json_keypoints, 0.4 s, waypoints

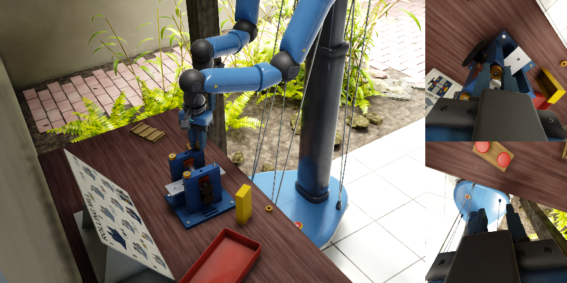R 418 -20 965, 0 0 -100, 50 -87 0, 35. L 559 187 981, 0 -1 -100, -56 83 -1, 22. Base. Camera 987 1169 1778, -35 -72 -60, -87 48 -7
{"right": {"points": [418.0, -19.6, 1084.7, 404.1, 3.7, 964.6, 431.4, -43.5, 964.7]}, "left": {"points": [558.2, 188.1, 1101.0, 546.7, 205.0, 980.8, 570.4, 169.9, 981.1]}, "base": [0.0, 0.0, 0.000]}

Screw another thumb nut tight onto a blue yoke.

{"right": {"points": [418.6, -19.8, 1084.4, 404.6, 3.5, 964.4, 431.9, -43.7, 964.5]}, "left": {"points": [558.0, 187.0, 1099.8, 541.1, 209.4, 979.6, 575.7, 163.7, 980.0]}}
